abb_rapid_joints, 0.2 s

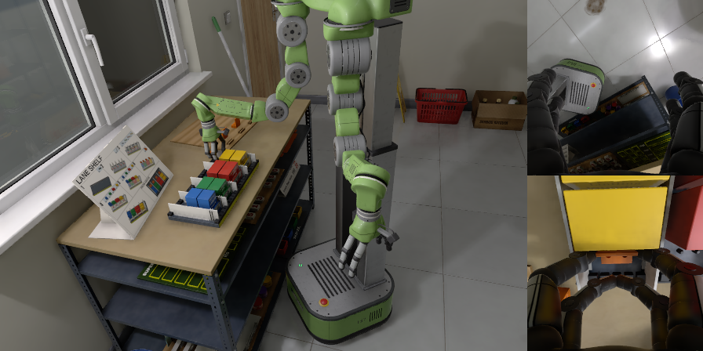R joints 23 -4 25 84 127 140 54, 422 -332 74, -6 5 -100, 64 77 0, 39, tips 18 -26 147, 18 30 146, -18 6 141, -18 -4 141. L joints 68 -20 50 83 119 149 -114, 212 528 143, 0 0 -100, 97 26 0, 126, tips 18 74 147, 18 -74 147, -18 -74 147, -18 74 147. Torso joints 827. Base. Camera 667 1171 957, -24 -79 -56, -93 35 -10
T_ROB_R: MoveAbsJ [22.5,-4.3,25.0,84.3,127.4,140.3,53.5], vmax, fine, tool0;
T_ROB_R: g_MoveTo 39.4;
T_ROB_R: Set_thumb [18.3,-25.6,146.5];
T_ROB_R: Set_index [18.4,29.7,146.4];
T_ROB_R: Set_middle [-18.4,6.3,141.1];
T_ROB_R: Set_ring [-18.4,-4.3,140.6];
T_ROB_L: MoveAbsJ [68.4,-19.5,50.0,82.7,119.1,149.1,-114.3], vmax, fine, tool0;
T_ROB_L: g_MoveTo 126.1;
T_ROB_L: Set_thumb [18.4,74.0,146.6];
T_ROB_L: Set_index [18.4,-74.1,146.5];
T_ROB_L: Set_middle [-18.4,-74.1,146.5];
T_ROB_L: Set_ring [-18.4,74.1,146.5];
Set_torso [826.7];
Set_base [0.0,0.0,0.0];

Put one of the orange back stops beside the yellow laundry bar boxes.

T_ROB_R: MoveAbsJ [22.5,-3.9,24.5,84.1,127.8,139.8,54.0], vmax, fine, tool0;
T_ROB_R: g_MoveTo 24.1;
T_ROB_R: Set_thumb [18.3,0.4,136.5];
T_ROB_R: Set_index [18.4,-7.3,131.4];
T_ROB_R: Set_middle [-18.4,-8.7,133.1];
T_ROB_R: Set_ring [-18.4,9.8,132.7];
T_ROB_L: MoveAbsJ [68.4,-19.5,50.0,82.7,119.1,149.1,-114.2], vmax, fine, tool0;
